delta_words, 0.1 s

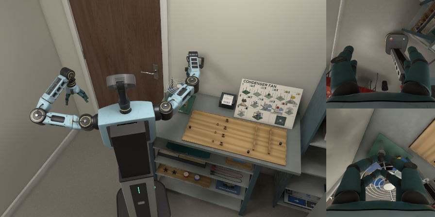R 175 1259 1661, -3 100 1, 22 1 -98, 10, tips 19 -12 131, 19 14 131, -19 6 128, -19 -6 128. L -621 1143 1314, 0 100 0, 98 0 18, 112, tips 19 66 131, 19 -66 131, -19 -66 131, -19 66 131. Base. Camera 1457, -2 69 73, 100 4 0

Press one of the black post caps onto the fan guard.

R down 4 tipaway 0 close 10t500509496i500485494m500495498r500505498 L right 0r500500500 B500500500
